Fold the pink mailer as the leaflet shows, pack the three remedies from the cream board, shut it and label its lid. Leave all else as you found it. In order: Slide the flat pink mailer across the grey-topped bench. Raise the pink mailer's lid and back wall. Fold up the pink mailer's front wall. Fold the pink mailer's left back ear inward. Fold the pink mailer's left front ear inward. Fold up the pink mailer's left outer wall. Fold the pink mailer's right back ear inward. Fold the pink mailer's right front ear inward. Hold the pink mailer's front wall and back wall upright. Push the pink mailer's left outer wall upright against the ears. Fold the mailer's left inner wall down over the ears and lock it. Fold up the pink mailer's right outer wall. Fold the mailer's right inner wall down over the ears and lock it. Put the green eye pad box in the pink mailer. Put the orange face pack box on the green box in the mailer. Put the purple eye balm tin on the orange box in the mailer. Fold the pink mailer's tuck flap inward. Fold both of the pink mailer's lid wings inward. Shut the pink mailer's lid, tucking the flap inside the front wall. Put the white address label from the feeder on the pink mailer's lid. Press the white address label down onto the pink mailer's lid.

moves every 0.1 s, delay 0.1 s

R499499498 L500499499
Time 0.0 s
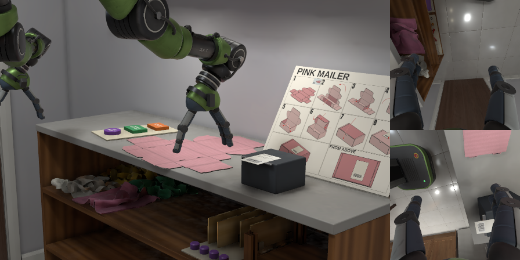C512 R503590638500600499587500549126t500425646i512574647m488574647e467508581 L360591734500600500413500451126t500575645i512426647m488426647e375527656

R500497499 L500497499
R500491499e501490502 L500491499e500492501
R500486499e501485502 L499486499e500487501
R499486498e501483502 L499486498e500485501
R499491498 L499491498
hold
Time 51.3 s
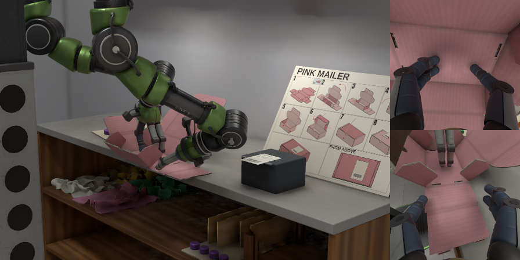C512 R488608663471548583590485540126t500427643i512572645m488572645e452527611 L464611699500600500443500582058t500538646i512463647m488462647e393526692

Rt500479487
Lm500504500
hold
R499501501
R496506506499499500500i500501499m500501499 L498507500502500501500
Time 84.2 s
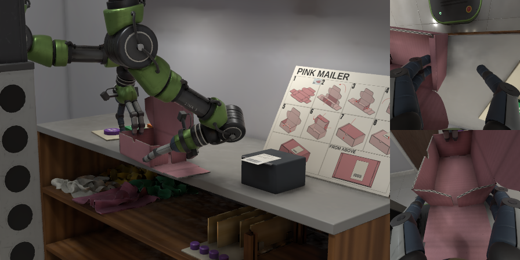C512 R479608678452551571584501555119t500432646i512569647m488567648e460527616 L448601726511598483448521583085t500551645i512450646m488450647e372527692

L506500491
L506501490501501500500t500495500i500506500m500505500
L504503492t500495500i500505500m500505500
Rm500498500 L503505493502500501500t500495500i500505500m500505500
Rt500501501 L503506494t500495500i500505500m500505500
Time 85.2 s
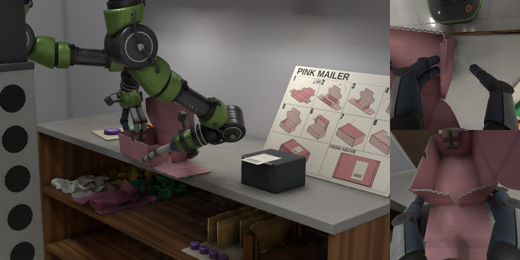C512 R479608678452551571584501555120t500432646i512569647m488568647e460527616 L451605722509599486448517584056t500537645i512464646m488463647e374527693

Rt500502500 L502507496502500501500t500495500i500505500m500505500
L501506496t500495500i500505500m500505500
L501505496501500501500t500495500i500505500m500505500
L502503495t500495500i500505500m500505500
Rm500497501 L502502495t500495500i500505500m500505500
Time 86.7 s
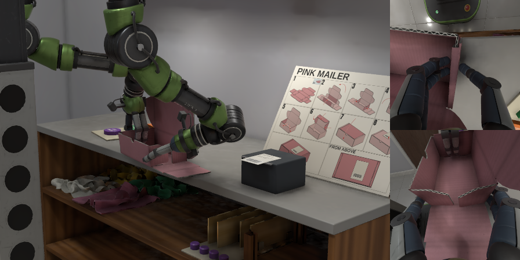C512 R479608678453551571584501555120t500432646i512569647m488568648e460527616 L454608718507599490448512585014t500515645i512483646m488485647e377528694

L500504499506500503500t500501500i500504500m500506500
L500505498507500504500i500504500m500506500
L500505498507500505500i500504500m500501499
L500504498507500505500i500505500m500500499
L499504499507500504500
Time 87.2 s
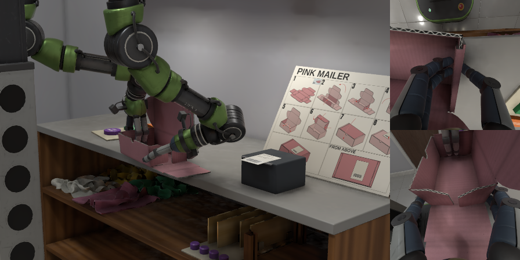C512 R479608678452551571584501555120t500432646i512569647m488568648e460527616 L454609718502600498448503585009t500515646i512488646m488490647e380527694

L499503499505500503500i500505500
Lt500496499i500501499m500503499
Lt500493497i500504498m500505498
Lt500489496i500506497m500508497
hold
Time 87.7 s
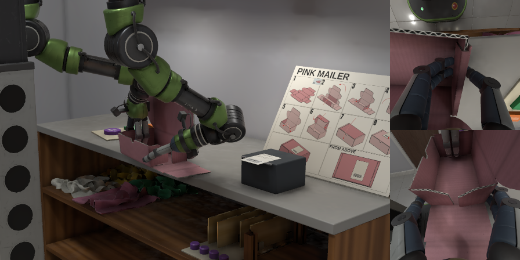C512 R479608678452551571584501555120t500432646i512569647m488568648e460527616 L454611718498600504448495585007t500515645i512491646m488491646e383527694

Lt500491497
Rt500500499i500501500m500501500
R499499501t500499499i500500499m500500499
hold
R498499502t500498500
R498499502
hold
Rm500501500
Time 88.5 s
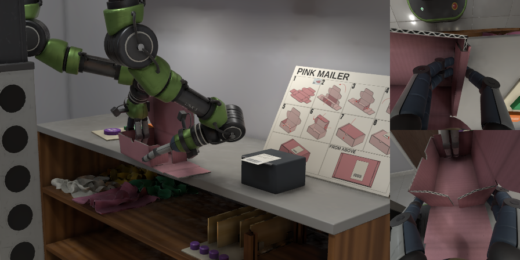C512 R479608679452551571584501555122t500430645i512569646m488568647e460527617 L454611718498600504448495585005t500513645i512491646m488491646e383527694

R499500500
Rt500501500
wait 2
R499499500499501501500
R499498501498502502500
R498497501497503504500
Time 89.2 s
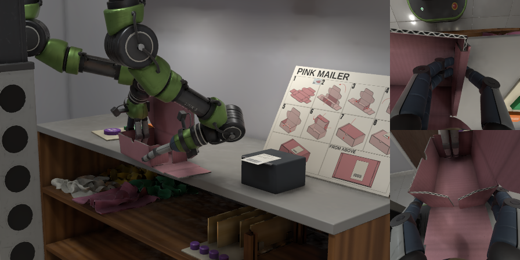C512 R479608679452551571584502555123t500430645i512569646m488569646e460527617 L454611718498600504448495585005t500513645i512491646m488491646e383527694

R498496502497503505500
R498496501497503505500
R498496501498503504500m500499500
Rt500501501
hold
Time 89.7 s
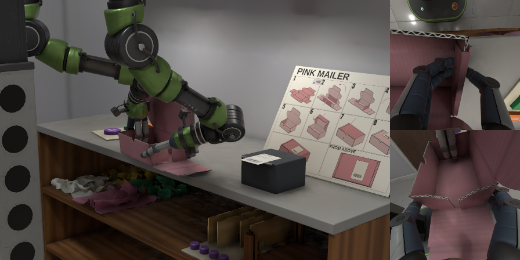C512 R479607680452551571586509551124t500429645i512569646m488570646e461527617 L454611718498600504448495585005t500514645i512491646m488492646e383527694

Rm500498501
Rt500502501
Rm500497501
Rt500503501
R500500501t500505501i500496501m500495501 Lt500496499i500503499m500503499
Rt500512503i500490502m500491502 Lt500499500i500501500m500501500
Rt500518504i500485503m500486503 Lt500501500i500498500m500498500
Rt500516504i500488503 Lt500503500i500497500m500497500
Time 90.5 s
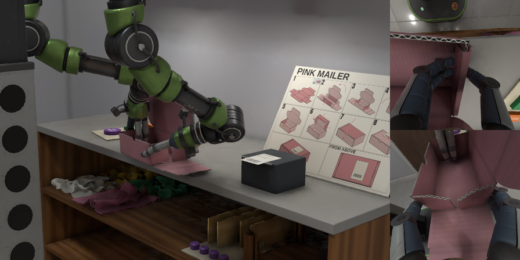C512 R479607680452551572586509551118t500432646i512566647m488568647e461527617 L454611718498600504448495585006t500515646i512491646m488491646e383527694

Rt500511502i500491502m500490502 L500498500501500498500t500504500i500496500m500496500
Rt500506501i500494501m500493502 L502495502501500495500t500507499i500491500m500491500
Rt500503500i500495500m500494501 L504490503502501491500i500491500
Rt500501500i500497500m500496501 L507485505503501486500t500502500m500493500
Rt500501500i500498500m500497500 L508483506504501483500
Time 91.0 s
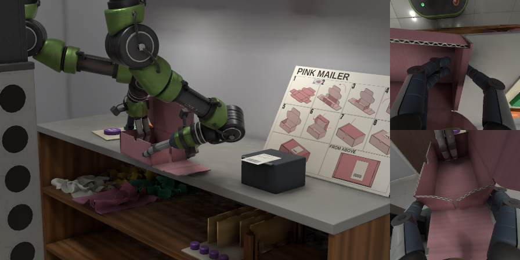C512 R479607680452551572586509550115t500434646i512564647m488567647e461527617 L455609719503600505448497585022t500522645i512482646m488483646e381527694

Rt500501500i500499500m500498500 L511482508505501482500
Rt500500501i500500501m500499500 L512484508505501484500
L514487509505500487500
Rt500500501 L512491507504500490500
Rm500499501 L510495506503500494500
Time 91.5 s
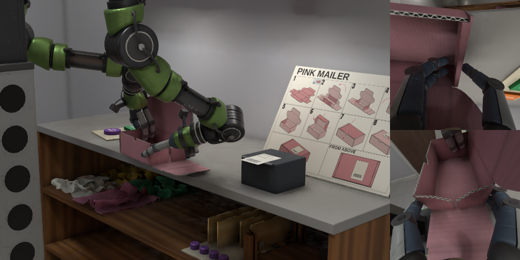C512 R479607680452551572586509550118t500432646i512565647m488567646e461527617 L460603722525596511449503586024t500521646i512480646m488480646e372527694

Rt500503500i500498500m500497501 L506498504
Rt500507501i500495501m500495502 L505499503
Rt500509502i500494501m500493502 L503500502
Rt500506502
Rt500503501i500497501m500496501
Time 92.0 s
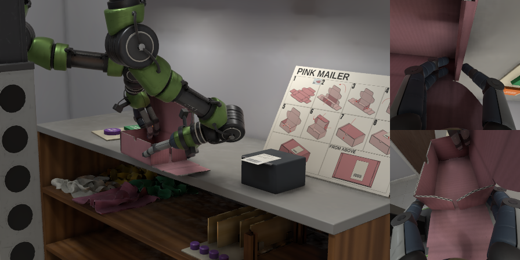C512 R479607680453551572586509550115t500434646i512565647m488567647e461527617 L463602724528595513449503586024t500521646i512480646m488480646e373527694

Rt500501500i500498500m500497501 Lm500500501
Rt500500499
hold
Rm500498500 L499499500
Rt500501501i500499500m500499500 L498498500
Rt500500501i500501500m500501500 L496496499
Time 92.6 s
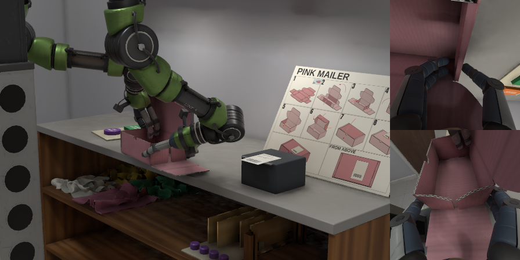C512 R479607680453551572586509550116t500433645i512565647m488567647e461527617 L463602724528595513449503586024t500521646i512480646m488480647e373527694

Rt500499501i500502500m500502500 L492489497496500503500
R500499500 L488482496491501506500
L485479495485502507500
Rm500499500 L483480495481502507500
Rm500499500 L482485495477502505500
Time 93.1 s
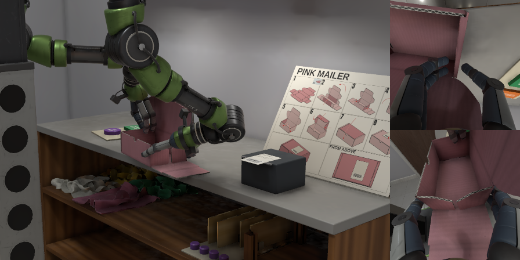C512 R479607680452551572586509550120t500431646i512567647m488569647e461527617 L460597723523597503450509586024t500521646i512480646m488480647e372527693

Rt500501500 L482489496476502503500
L485493497478502502500
L488495498483502501500
L493496498489501501500
hold
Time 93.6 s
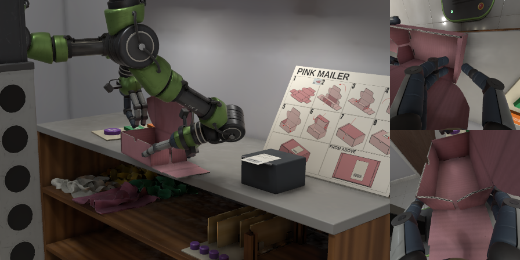C512 R479607680452551572586509550119t500432646i512567647m488568647e461527617 L454593721519595474451532581024t500521646i512480646m488480647e371527692

L498499499
hold
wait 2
Rt500498500i500501500m500502500 L500500502500501500500t500496500i500503501m500505500
L501500504500502500500t500495500i500504501m500506500
Ri500502500 L501501504t500495500i500504500m500506499
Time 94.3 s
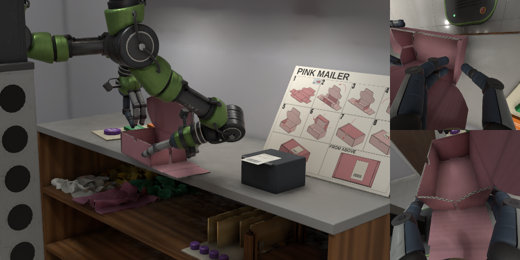C512 R479607680452551572586509550121t500431646i512568647m488569647e461527617 L453593721518594471451534580021t500519646i512481647m488482647e371527692

Rt500499500i500502500 L500502502500502500500t500495500i500506500m500507500
Ri500502500 Lt500495500i500506500m500506500
Rt500499499 L499502500t500495500m500505500
L499503500t500495500i500506500m500506500
L499503500t500495500i500506500m500506500
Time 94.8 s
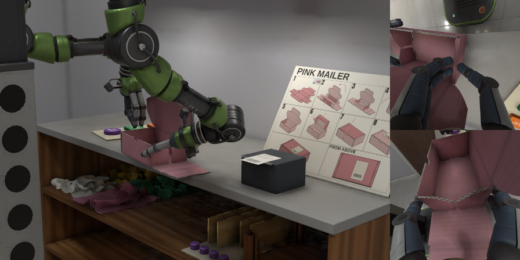C512 R479607680452551572586509550124t500429646i512570647m488570647e461527617 L454594722517594471453534581005t500512646i512488647m488490647e372527692

Rt500499500 L499504499t500495500i500506500
L500504499t500497499i500503499m500503499
L500504499t500490495i500508496m500508496
L499505500t500483491i500514493m500514493
L499506500t500479488i500517492m500518491
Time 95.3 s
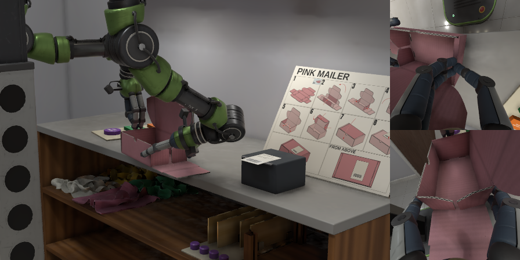C512 R479607680452551572586509550125t500428645i512570647m488570647e461527617 L454595722517594471453534581000t500505644i512496645m488497646e372527692

L498507499t500486493i500511495m500512495
L498508499t500494497i500505498m500506498
L499508499t500501500i500499500m500500501
Rt500502500 L499509499t500502501i500497501m500498501
L499510498
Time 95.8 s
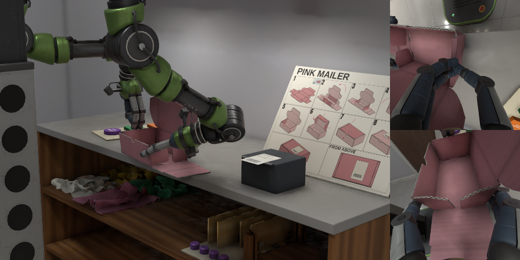C512 R479607680452551572586509550126t500427645i512571646m488571646e461527617 L454596722518594471453534581000t500504644i512498645m488498645e372527692

hold
Rt500501501
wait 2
Rt500502501i500498501m500498501
Lt500501500
L500507498t500502500i500497502m500497502
L500503498t500506500i500493502m500493502
L500499498501500501500t500510501i500489503m500488503
Ri500497501 L500495499503500502500t500511502i500487503m500486503
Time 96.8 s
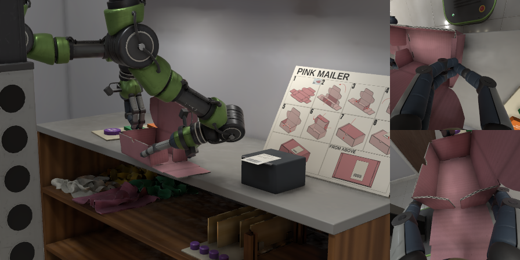C512 R479607680452551572586509551126t500428646i512571647m488571647e461527617 L453596722518594471453534581000t500508644i512497644m488497644e373527692

Rm500497501 L500493500505500503500t500507501i500487503m500486503
Rt500503501 L499494500506500504500i500488503m500487503
L499497501506500503500i500495501m500495501
L499500501504500502500t500499500i500501500m500501500
L499503501
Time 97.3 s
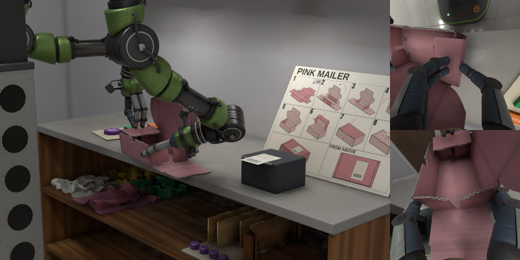C512 R479607680452551572586509550126t500428646i512571647m488571647e461527617 L454595722514596477452527583017t500517645i512483647m488482647e373527693

L499505500
L499506500t500498501m500502500
L499506499
L500507499
Rt500503500 L500507499
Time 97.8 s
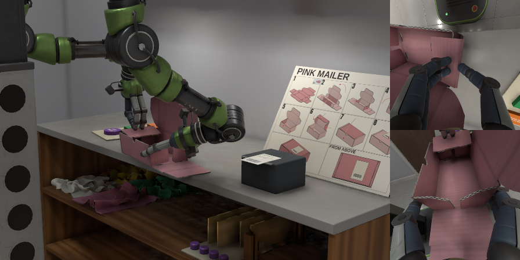C512 R479607680453551572586509550126t500428646i512571647m488571647e461527617 L453596723513597478452526584012t500514645i512485647m488485647e373527693

L500509499i500502500
L499510499m500502499
L499511499t500502501i500503499
Rt500501501m500497500 Lm500503499
Lt500502500
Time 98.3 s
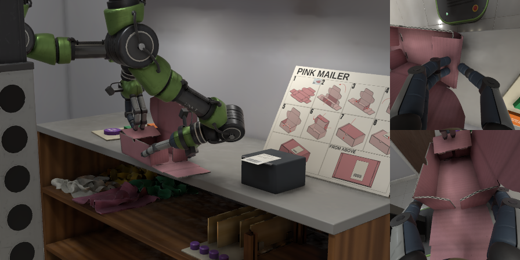C512 R479607680453551572586509550124t500430645i512571647m488571647e461527617 L454597723514596477452526584013t500514646i512484646m488484646e374527693

Ri500497500 Li500504500m500504500
L499509500t500501500i500504500
Rm500497501 Lt500496499i500501500m500502500
Rt500501501 Lt500493497i500503499m500503499
Ri500498501 Lt500493498
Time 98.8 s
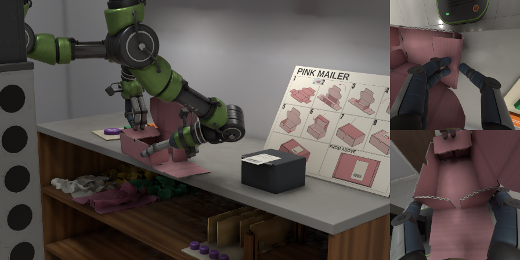C512 R479607680452551572586509551124t500429646i512570646m488571646e461527617 L454597723514596477452527583014t500515646i512484646m488484646e374527693

R499500501 L499508500
R498500502t500501500 L499506500
R497500504m500497502 L499504500i500504500
R497500504i500498501 L499502500
R497500504t500501500 L499500500
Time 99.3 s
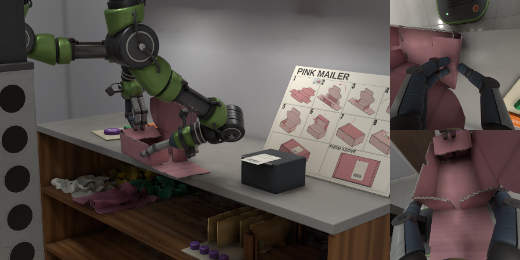C512 R479607680452551572586509551125t500428646i512570646m488570647e461527617 L454597723514596477452527583011t500512645i512484646m488484646e374527693

L499497500500500500500
Ri500499501m500498501 L499497498498500499500i500503499
L500497496497500498500
L502499494t500497499m500502500
Rm500499500 L503502493m500502500
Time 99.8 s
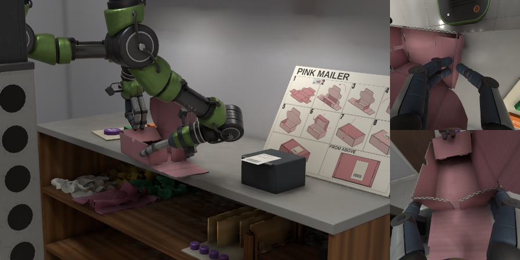C512 R478607681452551572586509551125t500428645i512570647m488570647e461527617 L454597722514596476452528583007t500511644i512487645m488487645e373527693

Rt500502501 L503506494500500500500
L502509495501500501500i500501500
L502513496502500501500t500499500i500500501m500500501
Rm500499500 L501516496502500502500t500500501i500499501
L501517496503500502500
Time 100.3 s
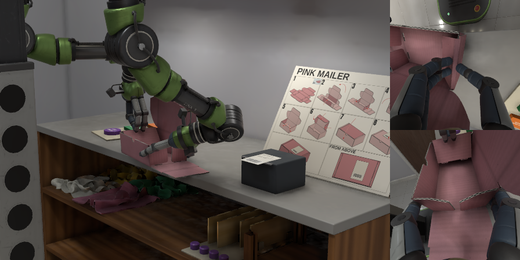C512 R478607681452551572586509550126t500428645i512571647m488570647e461527617 L455598721514596477452527583008t500511644i512486646m488486646e374527693

Ri500498500 L500514497m500501499
Rt500503501m500499500 L500510497502500501500m500501499
Lt500498499i500499500m500500499
hold
hold
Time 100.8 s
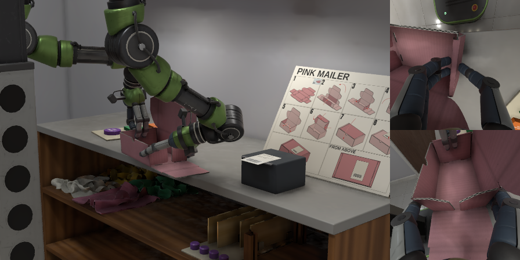C512 R478607681452551571586509551125t500428645i512570646m488570647e461527617 L455602721512597480451524584012t500514645i512485646m488485646e375527694

Rm500499500 Lt500495499i500502500m500501500
Lt500492497i500505498m500504499
Lt500489496i500506498m500505499
L499501498t500485494i500509497m500509498
R499499502t500503502 L499500499t500485494m500509497
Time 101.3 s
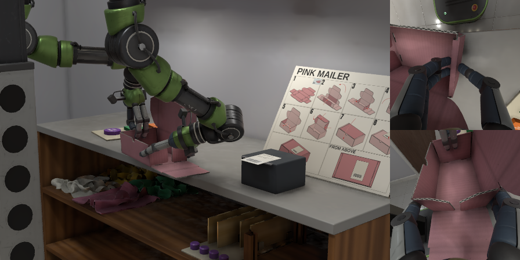C512 R478607681452551571586509551126t500428645i512570646m488570646e461527617 L455603721512597480451524584010t500513645i512486646m488486646e375528694

R498499502 L498499499i500509497
R498499503m500500501 L498499500t500485493i500510496m500510496
Rt500504501i500499501 Lt500484492
Lt500483492i500510496m500510496
Rt500504501 L500500499502500501500
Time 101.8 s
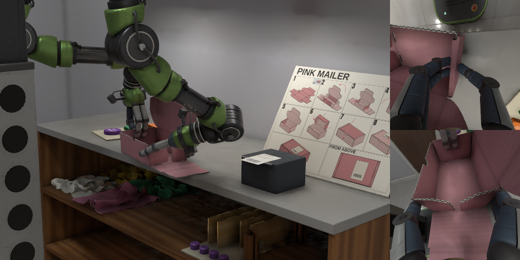C512 R478607681452551571586509551126t500428646i512571646m488571647e461527617 L455602721512597480451524584008t500512644i512487646m488487646e375528693

Rt500504501i500497501m500499500 L500501498505500503500t500482491i500511496m500511496
L501501497509500505500
L501502496512500507500t500480490i500512495m500512495
L501503496514500508500
Rm500499500 L501503496515500509500t500478489i500512495m500513495
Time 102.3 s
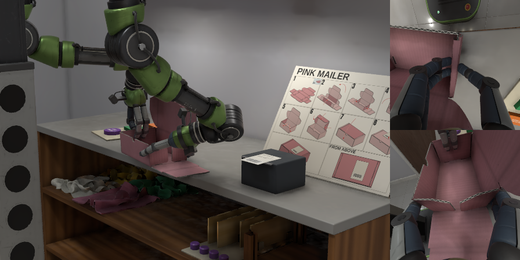C512 R478607682452551571586509551125t500429646i512571646m488571647e461527617 L455603721507599489450513586007t500512644i512488645m488488645e377527694

Ri500497502 L501504496515500509500
L501505497515500509500
Ri500496502 L500506497514500509500
L500506497514500508500t500477487i500510497
Rt500502501i500495501 L500506498511500507500
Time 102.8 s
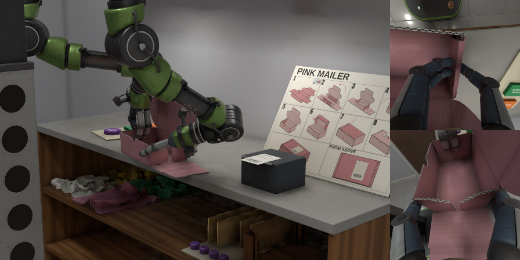C512 R478607681452551572586509551125t500429646i512572647m488571646e461527617 L455603720495599510450489586007t500513645i512489644m488489644e383527694

Li500509498m500510497
Ri500495501
hold
L498505500t500474486i500507499m500508498
Ri500497501
hold
L498503500499500500500
L498501500498500499500
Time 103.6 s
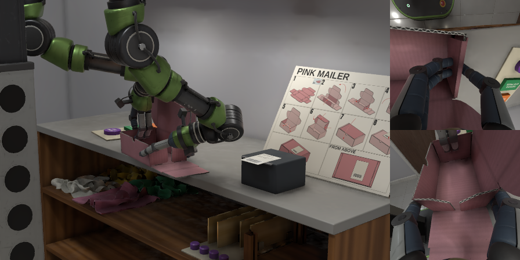C512 R478607681452551572586509551125t500428646i512570647m488571646e461527617 L455603720491598517450481585007t500514645i512489644m488489643e387527694

L498500500496500498500
L498499500495500497500
Ri500498501 L498498500495500497500t500474485m500508499
L498498500495500497500
Lt500473484m500509498
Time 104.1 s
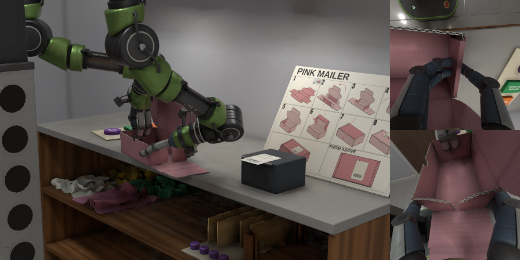C512 R478607682452551571586509551125t500428646i512570647m488570646e461527617 L455603720494599512450487585007t500513645i512489644m488489644e384527694

R498500501
hold
hold
L499499499497500498500
Rt500503501 L499499500493500496500
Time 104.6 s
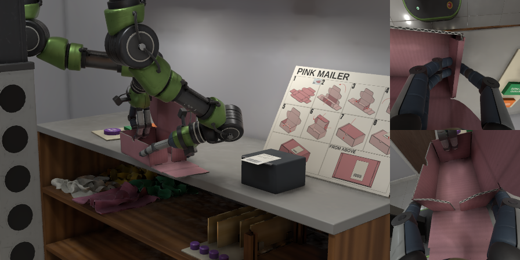C512 R478607682452551571586509551125t500428646i512571647m488570646e461527617 L455602720495600508450490586007t500512645i512488645m488488645e383527694

L499499500490500494500
L499499501489500493500
L498499500489500493500
L498499500490501494500i500510497m500511496
L499499500493500496500
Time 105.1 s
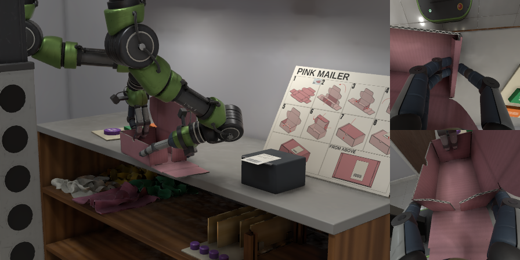C512 R478607682452551571586509551126t500428645i512571647m488571646e461527617 L455602721503600495449506586007t500511644i512487646m488487645e379527694

hold
L500499498498500499500
Rm500500501 L500499498
hold
hold
Rt500504501m500499500 L499500499496500497500
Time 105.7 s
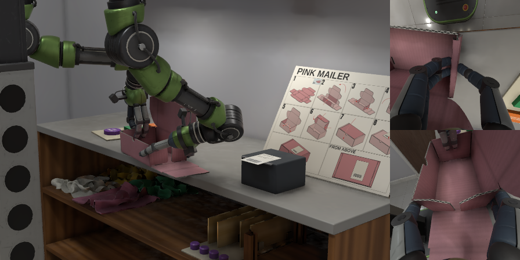C512 R478607681452551571586509551126t500428645i512571647m488571647e461527617 L455602721506599490450512586007t500511644i512487646m488487646e377528694

L499500500492500495500
L499501501488500492500
L499501501486500492500
Rt500503501 L498501501486500492500i500512496m500514495
L499500500488500492500
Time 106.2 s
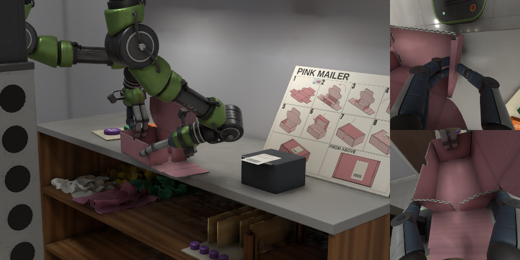C512 R478607681452551571586509551125t500429645i512571647m488571647e461527617 L454602721512597479451524584006t500510643i512486646m488486646e375527693

Ri500496501 L499500500491500494500
hold
Lt500479488i500514495m500516494
hold
Ri500497501
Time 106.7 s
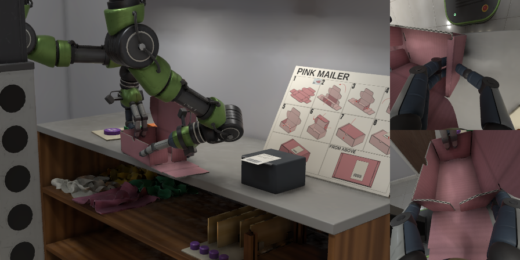C512 R478607682452551571586509551125t500428645i512570646m488571647e461527617 L454602722519593468453537580006t500508642i512485647m488485647e374527693

hold
Rt500503502 L499500498499500499500
L499500499496500498500
L498500500494500496500
Ri500498501 L498500501492500495500
L498501500493500496500
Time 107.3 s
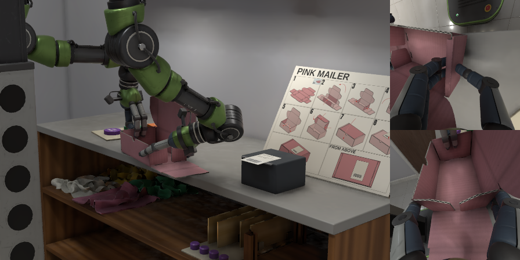C512 R478607681452551571586509551126t500428646i512570646m488571647e461527617 L454603722521591464454541579005t500508642i512486647m488486647e374527692

hold
Rt500504501
Lt500481489i500514494m500517493
hold
hold
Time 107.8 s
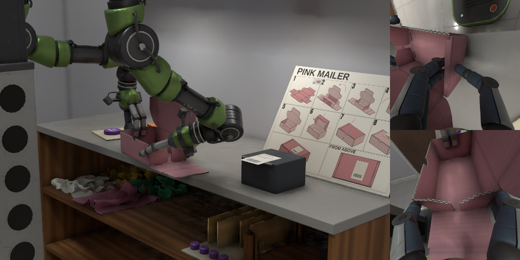C512 R478607682452551571586509551125t500429646i512570647m488571647e461527617 L454603722524589460455546576004t500507641i512486647m488486647e373527692

L500500498504501502500
L500501497508501505500
L501502496513500508500t500482490
L501502496516500510500
L502501495518500511500
Rt500502501 L502501495520500511500
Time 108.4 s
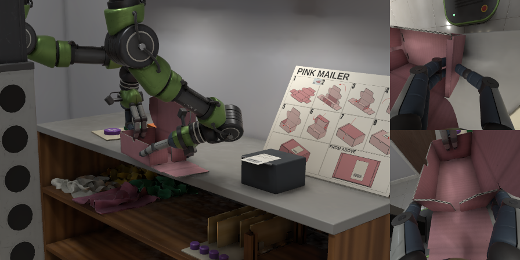C512 R478607682452551571586509551125t500429646i512570647m488571647e461527617 L454603722517594470452534581004t500507642i512487646m488487646e374527693

L502502495520500511500
L502502495520500512500
L502503495520500512500
L502503495520500512500t500480489i500511496m500514494
Rt500502500 L502503496518500511500
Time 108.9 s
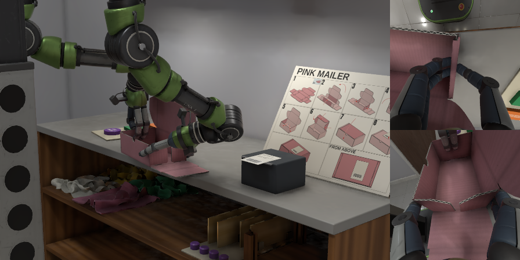C512 R478607682452551571586509551125t500428646i512570647m488571647e461527617 L454603721502600497449504586004t500509642i512488645m488488645e379527694

L501503496516500509500
L501503497511500506500i500509497m500512495
hold
hold
Rt500502501
